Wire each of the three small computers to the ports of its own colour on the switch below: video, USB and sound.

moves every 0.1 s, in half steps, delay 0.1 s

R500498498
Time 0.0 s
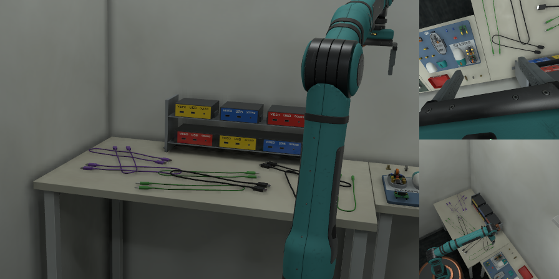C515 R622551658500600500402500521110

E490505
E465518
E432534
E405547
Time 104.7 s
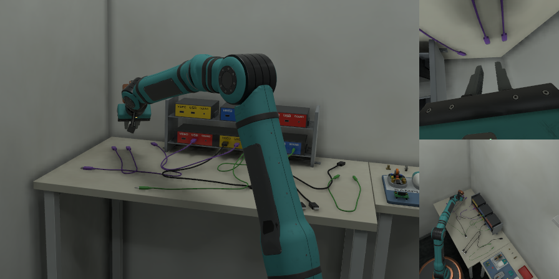C515 R434616729480565574404500474024

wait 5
R502496499
hold
hold
R499506512
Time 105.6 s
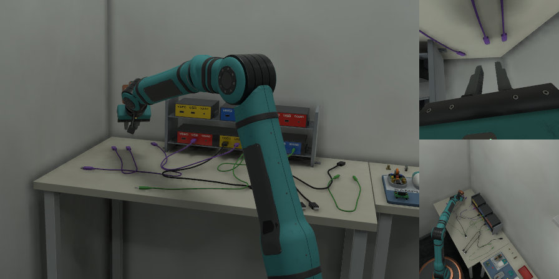C515 R433616729480564574404500473024

R494518528
R489538549500498500500
R484552564
R483564570
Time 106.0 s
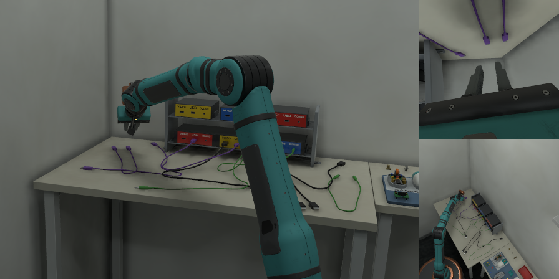C515 R433619733480564574404500473024

R483572568
R487574552
R492570535
R497560518
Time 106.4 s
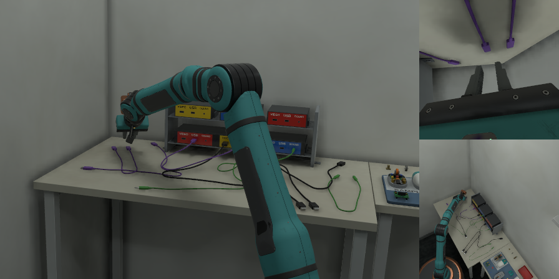C515 R430630744479565573404500473024

R500546508
R499530504
hold
hold
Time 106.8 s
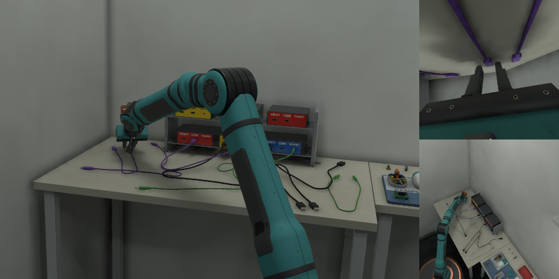C515 R429639746479564574404500472024

hold
hold
R501496498500500500475
hold
hold
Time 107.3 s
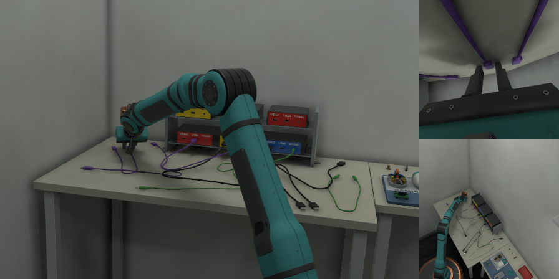C515 R429640747479564574404500473016

hold
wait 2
R504474495
R504452487
R511430453501502502500
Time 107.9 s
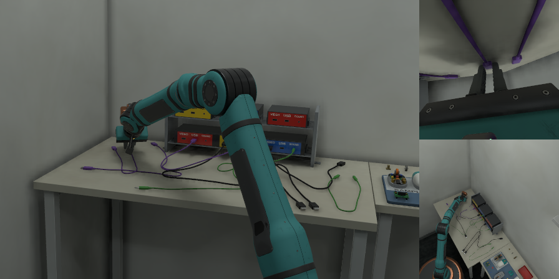C515 R429639747479565574404500473014

R516420415499506502500
R521418381500508500500
R525416364500510500500
R530418355500510500500
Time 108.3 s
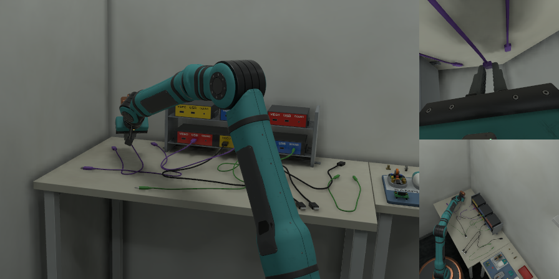C515 R431627734481564574403500475014

R535418352500510500500
R550424356500512500500
R571430364498514500500
R603444385498516500500
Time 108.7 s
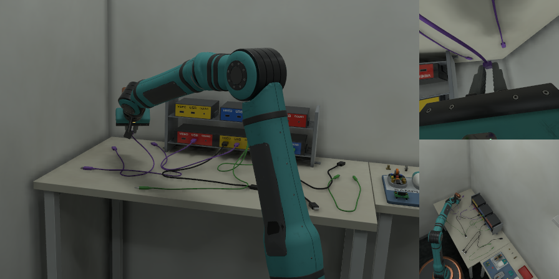C515 R437615712485564576402500481014

R627456406498516500500
R650470427500516500500
R660478442500516500500
R666484448500516498500
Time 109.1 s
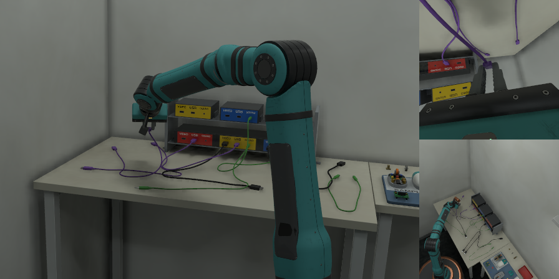C515 R456609697491564576401499489014

R668486453498516498500
R670486454498518498500
R669486454500518500500
R670486453500518500500
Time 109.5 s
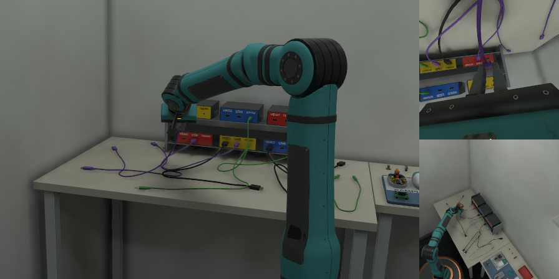C515 R482607690498564577400500497014

R669486453500516500500
R670486453500516498500
R669486453500516498500
R670486454500518498500
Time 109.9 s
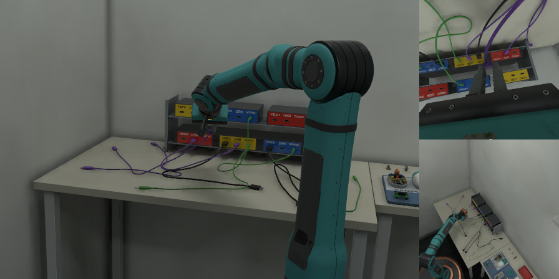C515 R508605683504564577400499506014

R669486454500518500500
R671486455500518500500
R668488457500516500500
R663496470500516498500
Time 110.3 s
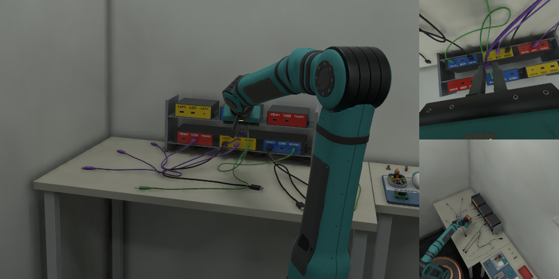C515 R534603677511564576401499515014

R653506492500514498500
R625526527
R595542559500508498500
R564552583
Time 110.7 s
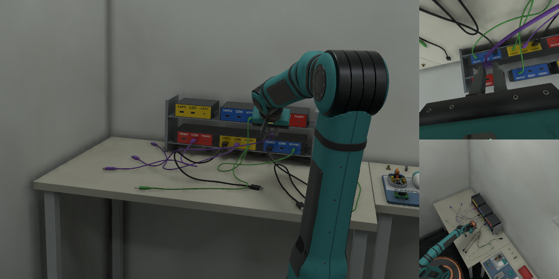C515 R557605676516564575402499521014

R543556595502502498500
R530558598
R524558597
R524558597
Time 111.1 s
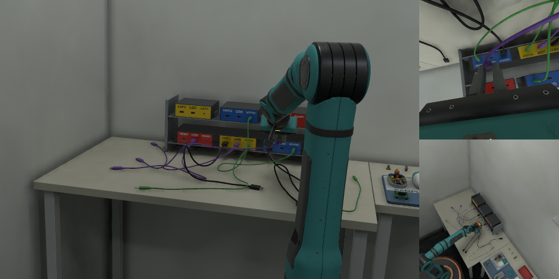C515 R564614691517564575403500522014

R523558591
R520552578
R515542558
R508526535
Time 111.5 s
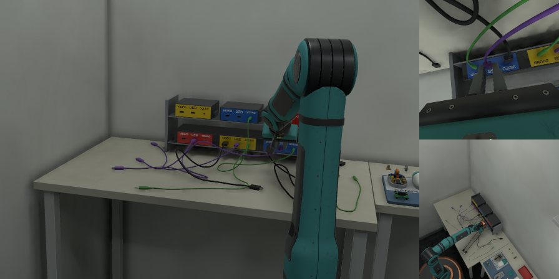C515 R567623705517564575403500522014

hold
R501502506
R500498502500498500500
hold
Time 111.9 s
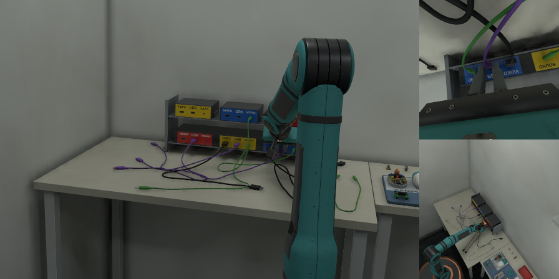C515 R568626708517564575403500522014

hold
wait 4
R499498496
hold
hold
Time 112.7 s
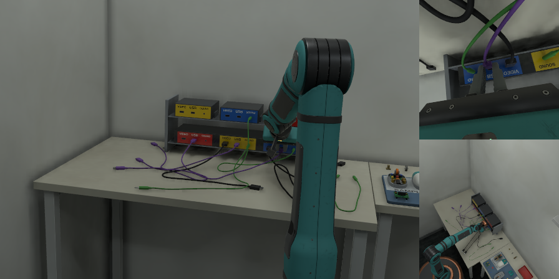C515 R568626708517564575402500522014

hold
hold
R500498502500502500500
R501498506
R502498510
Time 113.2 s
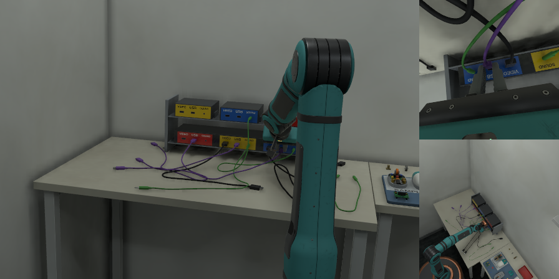C515 R568626708517564575402500522014

R503496512
R503496512
R503496514
R503496514
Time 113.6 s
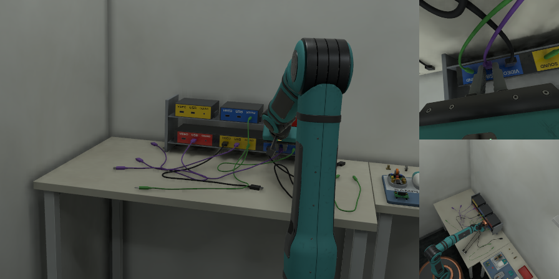C515 R568626710517564575403500522014

R506498515
R506498517
R507498521
R505498523
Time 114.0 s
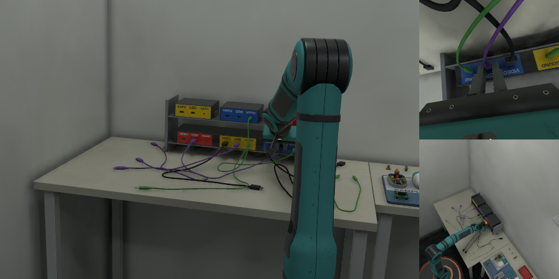C515 R569626711517565574403501522014

R506498527
hold
hold
R504498509
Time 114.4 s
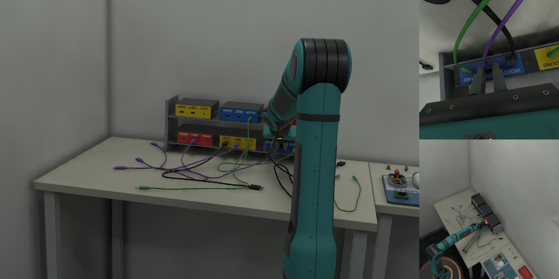C515 R569626713518566573403501523014

R503498503
R502498501
hold
hold
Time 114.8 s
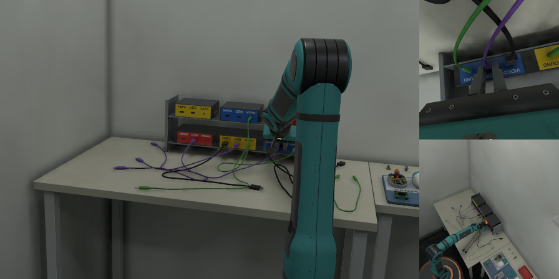C515 R569626713518565574403501523014

hold
R500496498500500500500
hold
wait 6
R500496498500500500510
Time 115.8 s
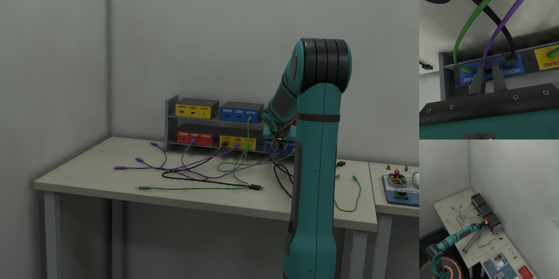C515 R569626713518565574403501523014

hold
hold
R501498498
R501496494
R498482482502500501500
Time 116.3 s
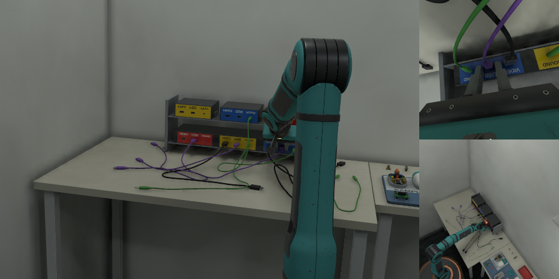C515 R569626713518565574403501523024

R493464463
R483446428
R469434401500498500500
R437422398500488500500
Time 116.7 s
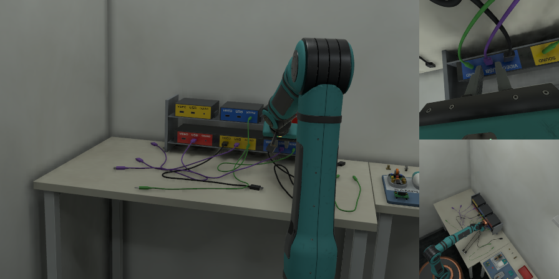C515 R568622708517565574403500523024

R405414417500478500500
R375410452500468500500
R356408480500462500500
R342408499500458500500
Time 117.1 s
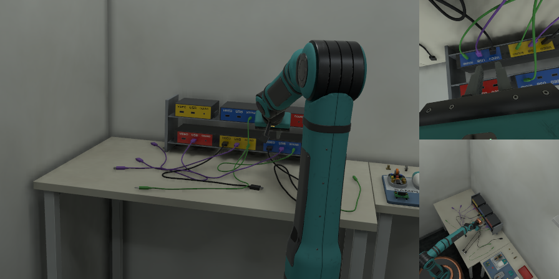C515 R556610695511564576401500514024

R336412507500454500500
R328424511500452502500
R324438510500450502500
R318458511500448502500
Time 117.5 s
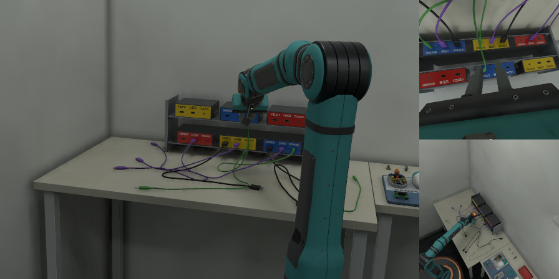C515 R531596695494565576400501492024

R314476511502448502500
R313498510502446502500
R316518511501448502500
R319534510499448502500
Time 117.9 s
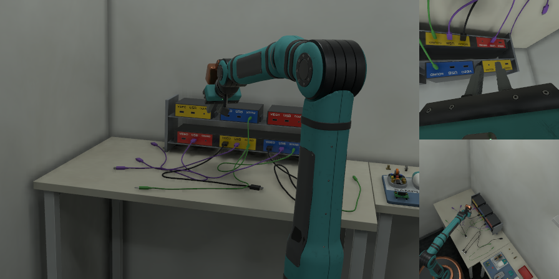C515 R503592697474564572406501465024

R325544509499450502500
R338554507502454501500
R356560505502458501500
R388558502502468501500
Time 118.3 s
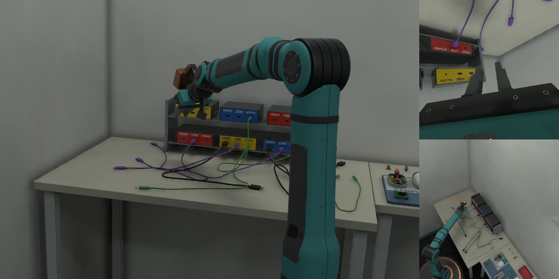C515 R476598698456565562418500442024

R422548502500476503500
R455530500
hold
hold
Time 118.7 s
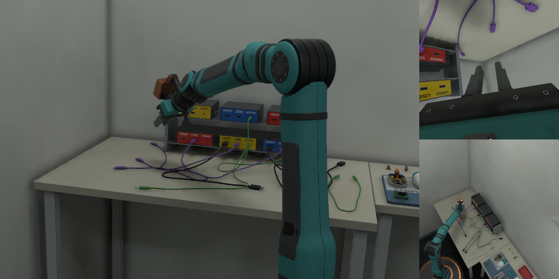C515 R461606699447564555428500431024

R499500499500498500500
hold
hold
R491504494500492500500
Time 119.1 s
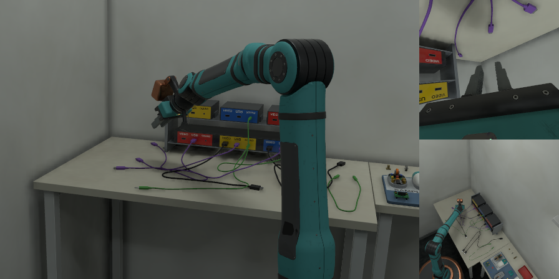C515 R460607699446564555429500430024

R480512489500482500500
R466522480500468500500
R455530476500456500500
R448536471500448500500
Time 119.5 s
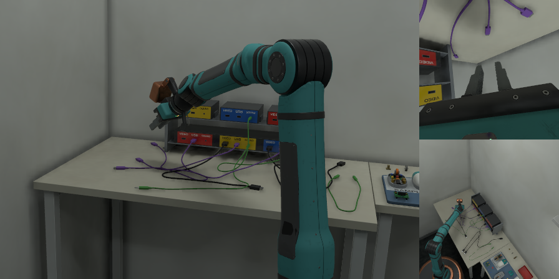C515 R458609698442564550434500425024

R446538469501446502500
R445538467501444502500
R446538469499444503500
R447536467498444501500
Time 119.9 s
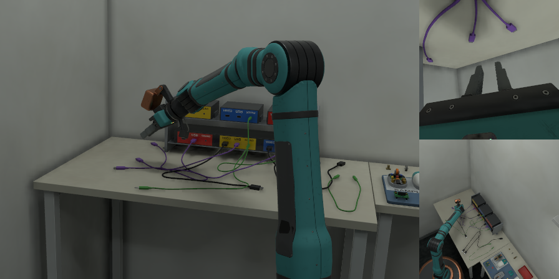C515 R449615693431564533458501409024

R447538469498444501500
R448540465500444500500
R450540466500446500500
R451546467500446500500
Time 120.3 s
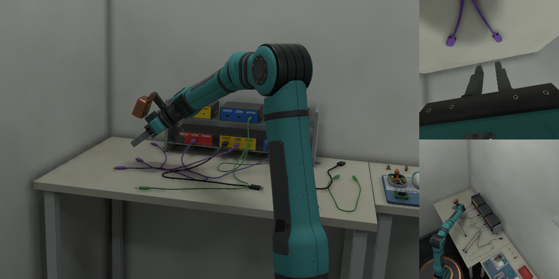C515 R441621689424565511486500401024

R452552469500450500500
R460562476500462502500
R471570484
R483562490
